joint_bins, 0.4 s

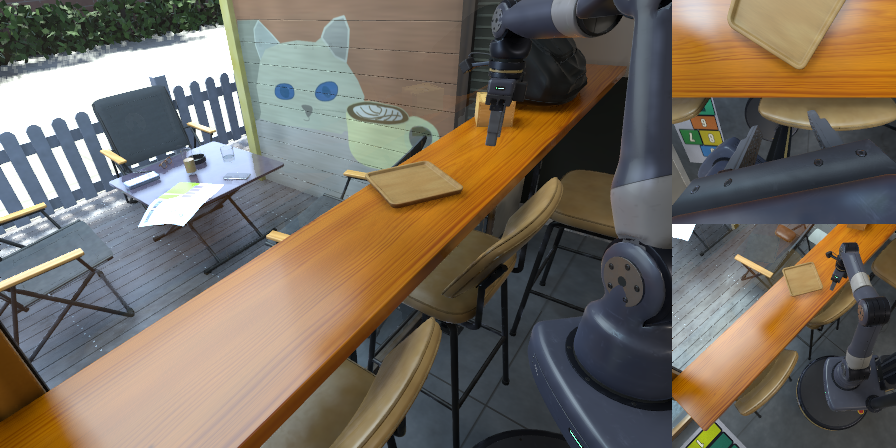R joints 86 26 73 5 85 -57, 112 -441 172, 9 7 -99, -49 -86 -11, 68. Torso joints 530. Camera 489 386 509, -2 -85 -53, -99 7 -8

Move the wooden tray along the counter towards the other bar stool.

128 163 89 141 134 182 87 128
